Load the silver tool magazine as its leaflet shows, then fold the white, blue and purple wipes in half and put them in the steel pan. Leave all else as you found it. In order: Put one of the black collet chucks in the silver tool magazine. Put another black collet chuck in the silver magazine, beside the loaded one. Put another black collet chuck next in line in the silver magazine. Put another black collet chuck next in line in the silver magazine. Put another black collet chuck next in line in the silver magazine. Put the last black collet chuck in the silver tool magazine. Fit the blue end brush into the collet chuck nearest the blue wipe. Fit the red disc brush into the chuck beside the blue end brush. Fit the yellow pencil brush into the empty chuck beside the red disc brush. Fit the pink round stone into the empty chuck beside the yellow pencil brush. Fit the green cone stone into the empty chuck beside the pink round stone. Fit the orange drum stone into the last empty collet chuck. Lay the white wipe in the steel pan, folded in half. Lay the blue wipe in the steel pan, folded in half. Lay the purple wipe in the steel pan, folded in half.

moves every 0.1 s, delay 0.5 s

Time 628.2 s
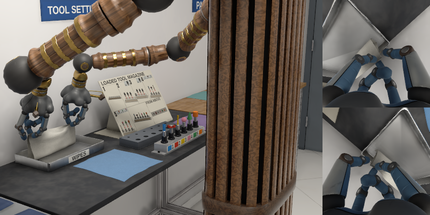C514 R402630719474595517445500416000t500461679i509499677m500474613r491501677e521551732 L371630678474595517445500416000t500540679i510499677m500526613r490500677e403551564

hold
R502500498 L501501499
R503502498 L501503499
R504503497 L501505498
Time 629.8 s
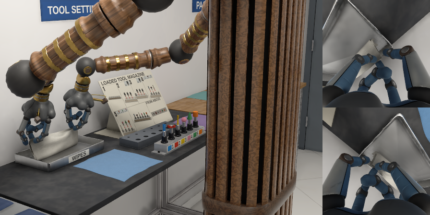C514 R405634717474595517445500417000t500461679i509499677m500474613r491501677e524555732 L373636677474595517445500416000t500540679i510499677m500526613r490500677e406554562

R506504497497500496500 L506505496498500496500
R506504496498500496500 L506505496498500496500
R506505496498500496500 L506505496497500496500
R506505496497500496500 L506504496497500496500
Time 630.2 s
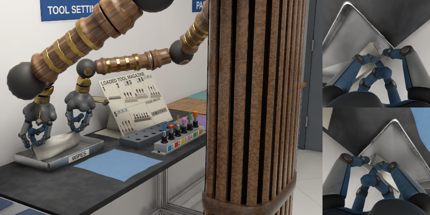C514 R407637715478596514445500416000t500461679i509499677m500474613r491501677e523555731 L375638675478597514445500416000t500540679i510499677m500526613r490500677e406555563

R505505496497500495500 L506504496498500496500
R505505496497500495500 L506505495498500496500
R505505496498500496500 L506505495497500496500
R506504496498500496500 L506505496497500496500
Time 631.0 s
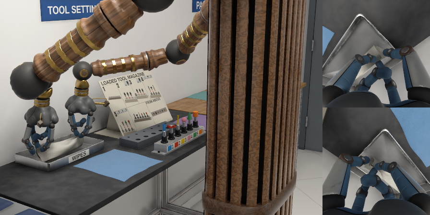C514 R412642712491599506445500416000t500461679i509499677m500474613r491501677e520554729 L380644672490599507445500416000t500540679i510499677m500526613r490500677e407555567

R506504496498500497500 L505503496498500497500
R506504496498500496500 L506503496498500497500
R505503496498500496500 L506503496498500497500
R505502497498500497500 L506503496498500497500
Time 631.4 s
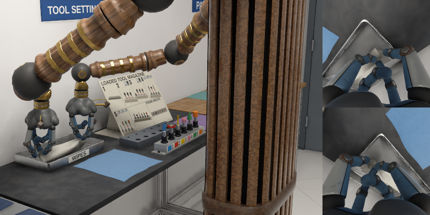C514 R414644711496600503445500416000t500461679i509499677m500474613r491501677e518555729 L382646671496600503445500416000t500540679i510499677m500526613r490500677e408556568

R505503497498500497500 L505503496498500497500
R504503497498500497500 L505503496498500497500
R504502497499500497500 L505502496498500497500
R504502498499500498500 L504502497499500497500
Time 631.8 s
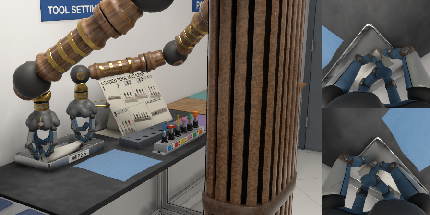C514 R416646710501600499445500416000t500461679i509499677m500474613r491501677e517555727 L385648669501600499445500416000t500540679i510499677m500526613r490500677e408555570

R504501497499500498500 L504502497499500498500
R503500498 L503501498499500499500
hold
L501499499
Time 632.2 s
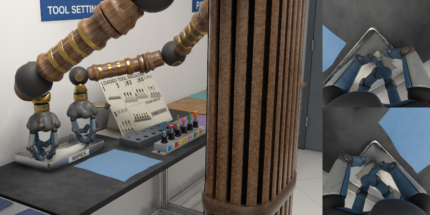C514 R418648708506600496445500416000t500461679i508499676m500474613r491501677e515556726 L387650668505600496445500416000t500540679i510499677m500526613r490500677e409556571

hold
hold
hold
hold
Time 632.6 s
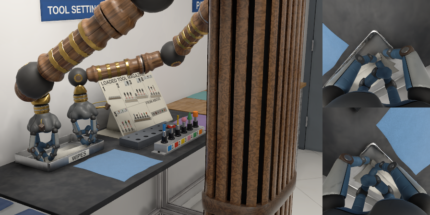C514 R419649707509599494445500416000t500461679i508499676m500474613r491501677e515556726 L388651667509599495445500416000t500540679i510499677m500526613r490500677e409556572

hold
hold
R501499499499500500500 L503499498500500499500
Rt500501499 L504498497499500499500
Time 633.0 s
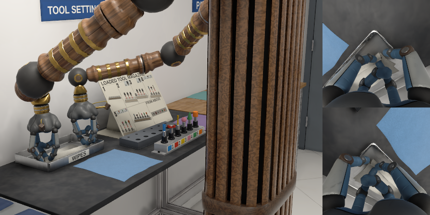C514 R419649708509599494445500416000t500461679i508499676m500474613r491501676e515556726 L388651667509599494445500416000t500540679i510499677m500526613r490500677e409556572

R501500499500500499500 L505498496499500498500
R501500499500500498500t500500499 L507498495499500498500
R501499499499500499500t500499500 L507499495498500498500
R502499499499500499500t500499501 L507498495498500498500
L506498496499500498500
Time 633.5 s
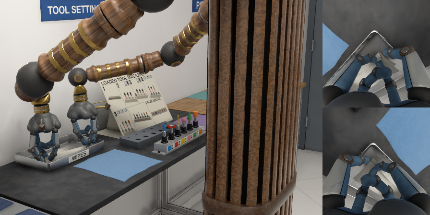C514 R419649707509599494445500416000t500461679i507499676m500474613r492500676e515556726 L389651667509599494445500416000t500540679i510499677m500526613r490500677e409556572

L505499497499500498500
L503499498
R501499499
hold
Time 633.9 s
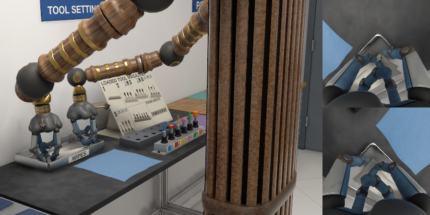C514 R419649707510599493445500416000t500461678i507499676m500474613r492500676e514556725 L391650665512599492445500416000t500540679i510499677m500526613r490500677e409556572

hold
hold
hold
Ri504501503r498500502
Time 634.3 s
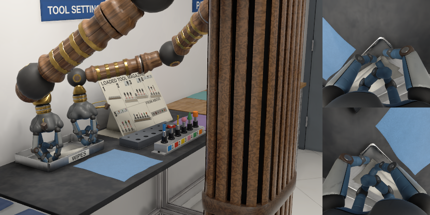C514 R420649707511599493445500416000t500460679i507499676m500474613r492500676e513556725 L393650664514598490445500416000t500540679i510499677m500526613r490500677e410557572

Ri506501501r494500501
hold
Ri506500501r494500501
Ri507500502r494500501
Ri507500502r494500500
Rr494500500
Rr493500501
Rr493500502
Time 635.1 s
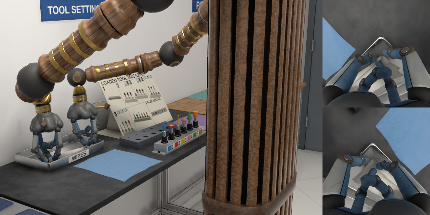C514 R420649707511599493445500416000t500460679i513500677m500474613r487500677e513556725 L393650664514598490445500416000t500540679i510499677m500526613r490500677e410557572

hold
hold
hold
hold
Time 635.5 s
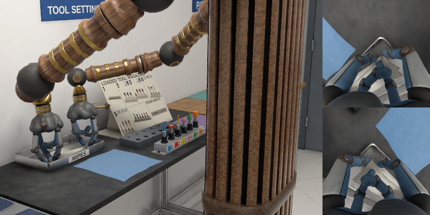C514 R420649707511599493445500416000t500460679i520500679m500474613r480500678e513556725 L393650664514598490445500416000t500540679i510499677m500526613r490500677e410557572

Li502501501r498500501
Li507501502r493500501
hold
Lr493500501
Lr494500501
Li501500500
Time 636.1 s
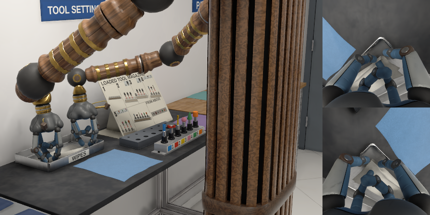C514 R420649707511599493445500416000t500460679i520500679m500474613r475500679e513556725 L393650664514598490445500416000t500540679i510499677m500526613r490500677e410557572

hold
hold
hold
R501495499 L501496499
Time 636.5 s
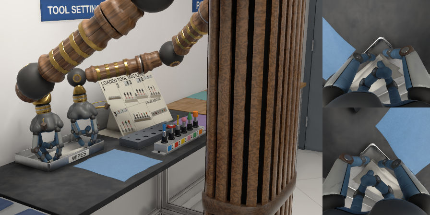C514 R420649707511599493445500416000t500460679i520500679m500474613r475500679e513556725 L393650664514598490445500416000t500540679i516500679m500526613r483500678e410557572

R501491499501500501500 L500492499
R501487499502500503500e502494506 L499488499501500501500
R501485499502500504500 L499487500501500502500
R500483500502500504500 L497487502501500502500
R499482500502500503500 L494488504501500501500
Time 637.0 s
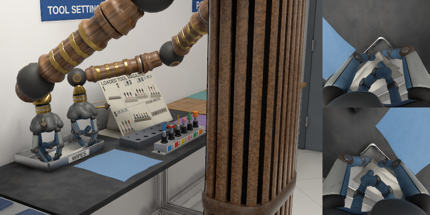C514 R420649707511599493445500416000t500460679i520500679m500474613r475500679e514555725 L393649664514598490445500416000t500540679i517500679m500526613r480500679e410557572

R498483501502500503500 L491491505501500501500
R498485502502500504500 L490493505501500501500e496491510
R498487501502500503500 L492495504501500501500e497492509
R498490501502500502500 L495496503
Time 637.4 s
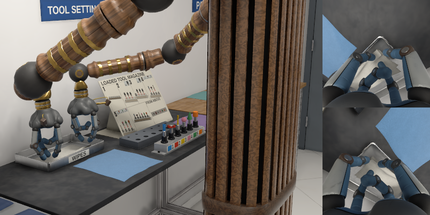C514 R420643707507600495445500416000t500460679i520500679m500474613r475500679e516554728 L392645664512599491445500416000t500540679i517500679m500526613r480500679e408556570

R499494500 L498498501
L500499500500500501500
L501499499
hold
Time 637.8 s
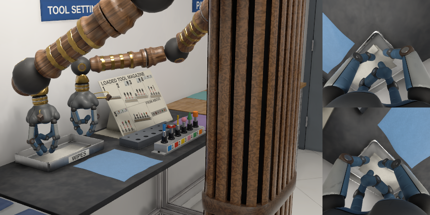C514 R418636708501600499445500416000t500460679i520500679m500474613r475500679e519552731 L387642667511599493446500416000t500540679i517500679m500526613r480500679e407552572

hold
hold
L500503499
L499507500
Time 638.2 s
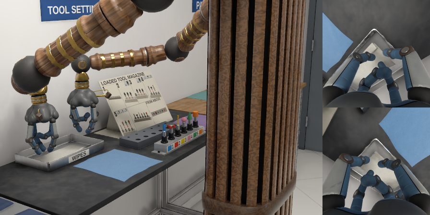C514 R418635709500600500445500416000t500460679i520500679m500474613r475500679e519551731 L387641668510599493446500416000t500540679i517500679m500526613r480500679e407552573

L499510500
L498511500
L498512500
L498512500
L499511500
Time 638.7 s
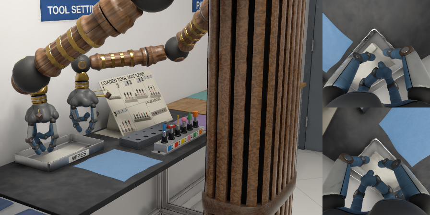C514 R418635709500600500445500416000t500460679i520500679m500474613r475500679e519551731 L387642668510599493445500416000t500540679i517500679m500526613r480500679e407552573

L499508500
hold
L501500499
Lt500499500
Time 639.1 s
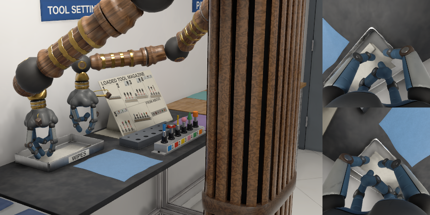C514 R418635709500600500445500416000t500460679i520500679m500474613r475500679e519551731 L385647668510599493445500416000t500540679i517500679m500526613r480500679e408553576

hold
Lt500499500
L501500499t500501500
L501501499
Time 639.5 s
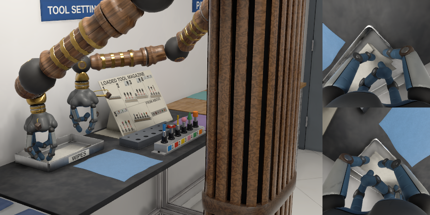C514 R418635709500600500445500416000t500460679i520500679m500474613r475500679e519551731 L385651669510599493446500416000t500540679i517500679m500526613r480500679e410554577

hold
hold
L500501499t500500501
hold
L501501498t500500501
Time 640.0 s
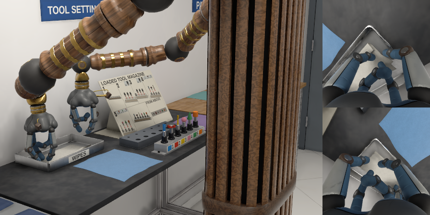C514 R418635709500600500445500416000t500460679i520500679m500474613r475500679e519551731 L385651669510599493446500416000t500539678i517500679m500526613r480500679e410554577

Lt500501499
Lt500502499
Lt500504499
Lt500505500
